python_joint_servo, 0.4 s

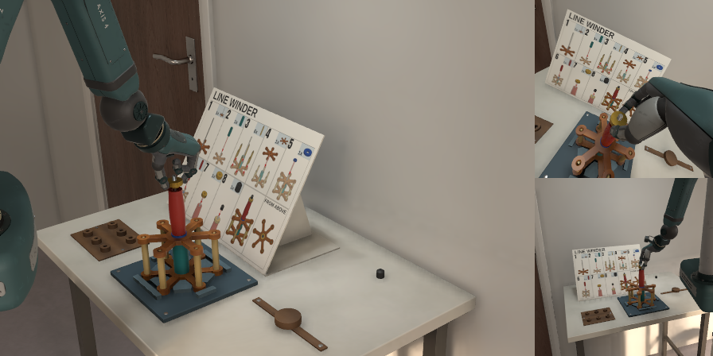R joints -38 26 136 -23 31, 410 316 977, -7 34 -94, 97 24 1, 13, tips 14 27 124, 15 67 125, 7 43 67. Torso joints 716. Camera 184 -971 1538, 28 87 -40, 95 -31 -3
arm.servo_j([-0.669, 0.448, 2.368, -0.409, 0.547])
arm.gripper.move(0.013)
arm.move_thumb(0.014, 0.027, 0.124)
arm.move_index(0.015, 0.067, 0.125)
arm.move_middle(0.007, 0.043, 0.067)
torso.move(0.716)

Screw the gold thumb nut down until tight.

arm.servo_j([-0.648, 0.613, 2.512, -0.997, 1.083])
arm.gripper.move(0.000)
arm.move_thumb(0.017, 0.038, 0.122)
arm.move_index(0.016, 0.058, 0.123)
arm.move_middle(0.007, 0.043, 0.064)
